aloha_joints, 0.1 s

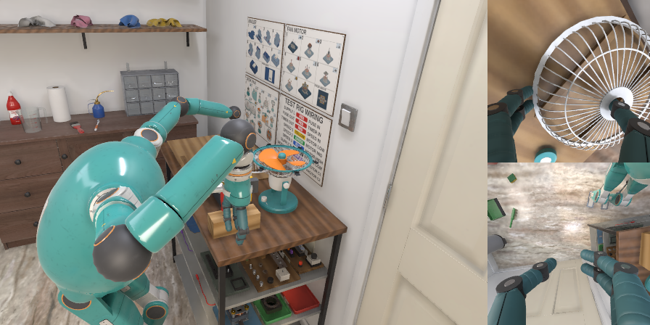R joints 142 103 -82 110 121 -115 -56, 361 -362 331, 1 0 -100, -17 99 -1, 36, tips 0 -27 145, 12 26 147, -12 26 146. L joints 90 98 -89 62 -56 67 -56, 489 628 50, 17 -12 -98, 81 -54 21, 107, tips 0 64 145, 12 -59 147, -12 -60 147. Torso joints 414. Base. Camera 287 -989 821, 12 89 -44, 99 -12 3
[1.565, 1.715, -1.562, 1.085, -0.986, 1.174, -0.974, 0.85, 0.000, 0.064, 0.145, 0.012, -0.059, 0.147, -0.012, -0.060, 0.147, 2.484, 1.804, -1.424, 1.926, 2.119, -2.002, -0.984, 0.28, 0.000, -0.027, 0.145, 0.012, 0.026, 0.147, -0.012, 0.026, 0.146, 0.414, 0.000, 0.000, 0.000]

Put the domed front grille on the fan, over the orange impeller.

[1.614, 1.735, -1.531, 1.080, -1.021, 1.253, -0.968, 0.73, 0.000, 0.052, 0.147, 0.012, -0.049, 0.148, -0.012, -0.050, 0.148, 2.484, 1.804, -1.425, 1.926, 2.119, -2.002, -0.984, 0.28, 0.000, -0.027, 0.145, 0.012, 0.025, 0.146, -0.012, 0.026, 0.146, 0.414, 0.000, 0.000, 0.000]
